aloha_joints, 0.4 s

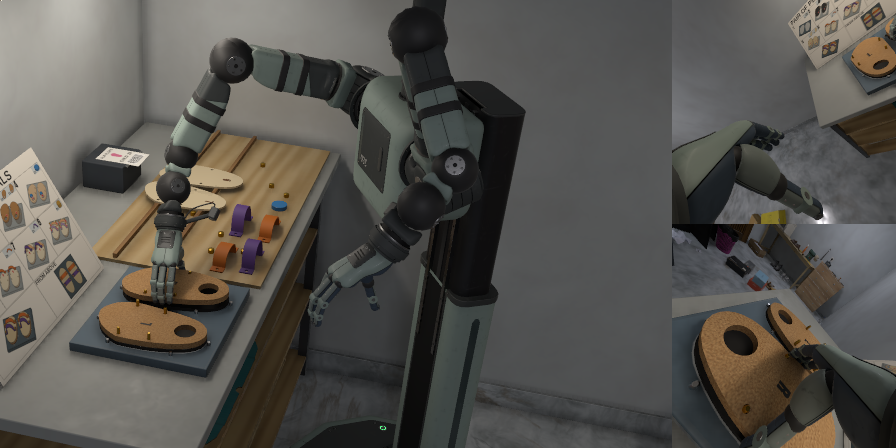R joints 110 4 4 90 -31 -8 -59, 502 -78 42, -8 4 -100, 42 91 0, 81, tips 14 -21 97, 18 97 99, 4 98 101, -10 99 97. L joints 159 1 -75 134 -57 -13 -44, 328 417 296, -1 -1 -100, -100 -1 1, 81, tips 13 10 103, 18 -89 104, 3 -90 105, -11 -90 102. Torso joints 764. Base. Camera 764 1451 1051, -32 -82 -48, -94 32 9
[2.772, 0.026, -1.309, 2.338, -0.991, -0.225, -0.770, 1.00, 0.013, 0.010, 0.103, 0.018, -0.089, 0.104, 0.003, -0.090, 0.105, -0.011, -0.090, 0.102, 1.918, 0.073, 0.066, 1.565, -0.549, -0.140, -1.026, 1.00, 0.014, -0.021, 0.097, 0.018, 0.097, 0.099, 0.004, 0.098, 0.101, -0.010, 0.099, 0.097, 0.764, 0.000, 0.000, 0.000]

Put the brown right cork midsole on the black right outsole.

[2.772, 0.026, -1.310, 2.338, -0.991, -0.225, -0.770, 1.00, 0.013, 0.010, 0.103, 0.018, -0.089, 0.104, 0.003, -0.089, 0.105, -0.011, -0.090, 0.102, 1.894, 0.071, 0.067, 1.549, -0.549, -0.133, -1.031, 1.00, 0.013, -0.020, 0.098, 0.018, 0.093, 0.101, 0.004, 0.096, 0.102, -0.010, 0.096, 0.098, 0.764, 0.000, 0.000, 0.000]
